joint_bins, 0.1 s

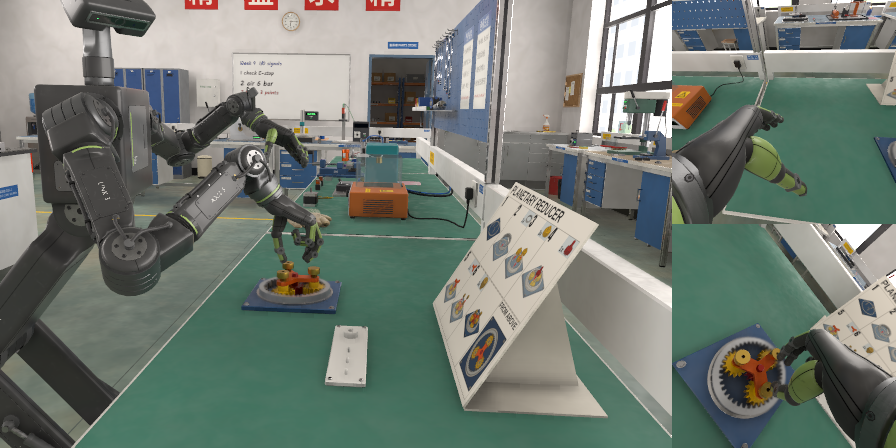R joints 28 41 -27 126 36 -90 32, 447 -193 98, 0 0 -100, 98 21 0, 34, tips 15 22 124, 24 72 126, 6 71 125, -10 40 66, -21 40 59. L joints 22 69 0 127 74 -73 62, 437 273 254, 12 -53 -84, -98 -21 -1, 96, tips 15 12 123, 21 -106 124, 4 -106 125, -13 -107 122, -28 -104 102. Torso joints 403. Base. Camera 399 -1332 399, 11 97 -20, 99 -11 2

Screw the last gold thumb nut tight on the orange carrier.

121 135 131 129 139 139 114 92 128 128 128 128 128 128 128 128 128 128 128 128 128 128 128 128 128 128 128 128 128 128 255 128 128 128 128 128 128 128 128 128 128 128 128 128 128 128 128 128 128 128
